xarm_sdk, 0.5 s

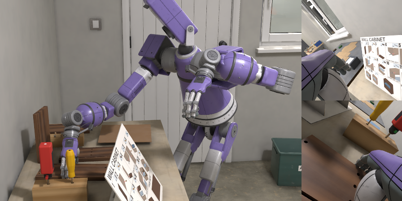R 670 -154 10, 1 2 -100, 77 63 2, 96, tips 15 -17 120, 21 113 119, 4 113 121, -13 113 118. L 517 322 324, 25 8 -97, -93 -25 -26, 96, tips 15 12 123, 21 -106 124, 4 -106 125, -13 -107 122. Base. Camera 1650 1088 791, -73 -61 -29, -64 77 -1
right.set_servo_cartesian([669.5, -154.1, 9.7, 178.7, -0.2, 129.2])
right.set_gripper_position(850)
right.move_thumb(14.9, -17.2, 119.6)
right.move_index(20.9, 113.5, 119.2)
right.move_middle(3.8, 112.9, 121.1)
right.move_ring(-12.8, 112.8, 117.9)
left.set_servo_cartesian([517.3, 322.0, 323.8, -164.9, 0.5, -74.8])
left.set_gripper_position(850)
left.move_thumb(15.1, 12.0, 123.1)
left.move_index(21.1, -105.7, 124.2)
left.move_middle(4.0, -106.3, 125.3)
left.move_ring(-12.5, -106.9, 121.6)
base.move(0.0, 0.0, 0.0)

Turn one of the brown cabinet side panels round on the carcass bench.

right.set_servo_cartesian([669.7, -154.5, 19.4, 178.7, -0.1, 129.2])
right.move_thumb(14.1, 5.4, 124.5)
right.move_index(20.2, 100.9, 123.8)
right.move_middle(4.0, 106.3, 122.6)
right.move_ring(-12.5, 109.6, 118.9)
left.set_servo_cartesian([517.2, 322.0, 323.9, -164.8, 0.5, -74.8])
base.move(0.0, 0.1, 0.0)
